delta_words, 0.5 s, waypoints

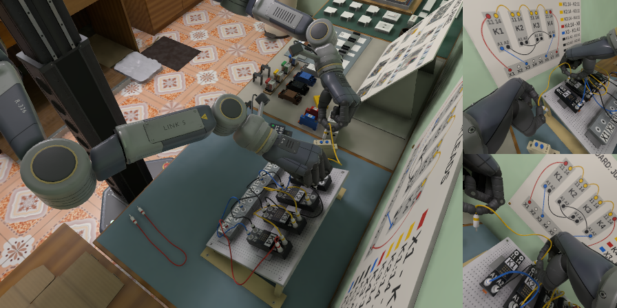R 150 576 346, 38 89 -26, 84 -45 -30, 0, tips 17 39 106, 19 50 108, 6 45 62, -10 43 56, -22 42 51. L 207 580 487, -21 83 -52, -52 36 78, 0, tips 17 -39 106, 20 -50 107, 6 -44 64, -11 -43 56, -22 -42 51. Base. Camera 734, -4 80 59, 100 5 0

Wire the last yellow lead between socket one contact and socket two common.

R left 10 down 3 near 14 tipaway 0 open 1t502510495i501491494m500500500r500500500l500500500 L right 0 open 1t501496498i501504497m500500500r500500500l501500500 B500500500
